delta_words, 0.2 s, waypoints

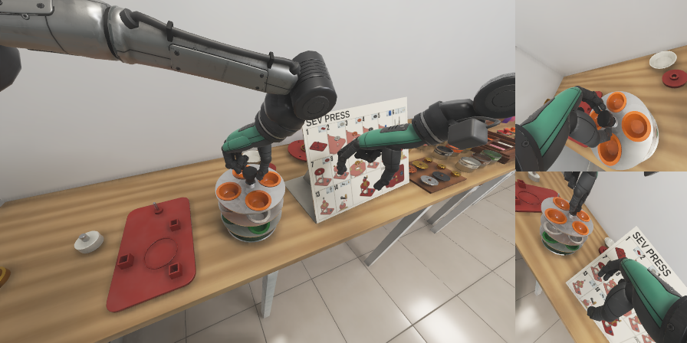R 236 261 297, 0 100 0, -72 0 70, 64, tips 15 8 125, 23 86 125, 6 86 126, -10 40 66, -22 39 59. L -18 248 301, -1 100 1, 85 1 -53, 37, tips 15 -21 124, 24 -73 125, 7 -73 125, -10 -40 66, -21 -39 59. Base. Head 0 32. Camera 438, 0 64 77, 100 0 0

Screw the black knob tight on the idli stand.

R right 0 close 1t500500500m500500500r500500500l500500499 L away 1 tipnear 1 cw 5 close 3t500497500i500502500m500502500r500500500l500500500 B500500500
